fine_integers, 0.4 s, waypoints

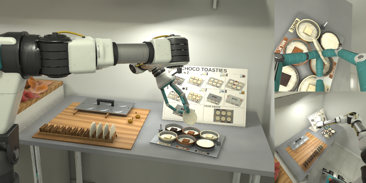R 423 -676 897, -35 -56 -75, -87 48 5, 3, tips 0 -7 199, 9 5 200, -5 2 199. Base. Camera -831 -408 1421, 95 -4 -32, -3 -100 1
42278,-67615,89689,12754,-21121,4118,257,0,-717,19909,880,507,20003,-544,182,19889,0,0,0

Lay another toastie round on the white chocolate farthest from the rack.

42115,-76388,85897,15393,-15127,3420,0,0,-369,19765,-6,1,19689,156,-31,19624,12,-4,2
